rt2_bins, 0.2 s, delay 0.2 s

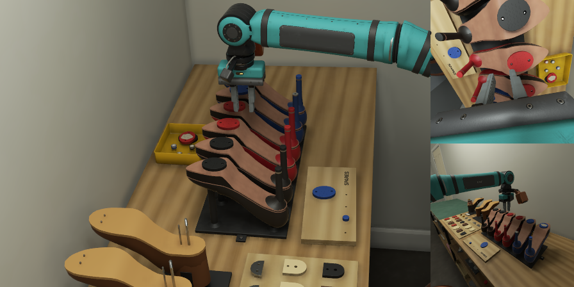R 734 -13 246, 0 0 -100, 99 13 0, 29. Base. Camera 216 1468 1174, 32 -77 -55, -94 -33 -8

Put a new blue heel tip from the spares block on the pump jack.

0 88 144 125 128 128 128 188 128 128 128
